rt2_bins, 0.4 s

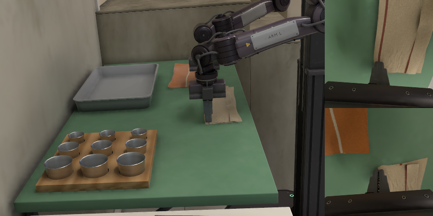R 283 -63 14, 0 0 -100, -100 0 0, 2. L 283 237 14, 0 1 -100, -100 0 0, 0. Base. Camera 310 1536 556, 8 -93 -36, -100 -6 -8

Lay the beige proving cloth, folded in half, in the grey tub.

0 128 128 128 128 128 128 248 128 128 133 127 128 128 250 128 128 128
